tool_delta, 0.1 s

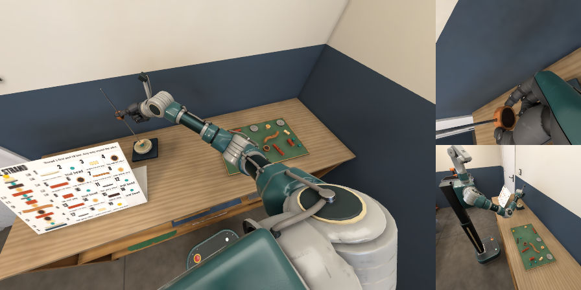R -398 418 448, -95 17 -25, -10 61 79, 19, tips 15 24 124, 16 70 125, 6 44 68, -10 41 60, -21 41 54. Base. Head -28 55. Camera 687, 0 82 57, 100 0 0

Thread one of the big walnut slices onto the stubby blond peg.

R454535510496503501485t500504499i500495500m500500500r500500499l500500500 B500500500 E500500
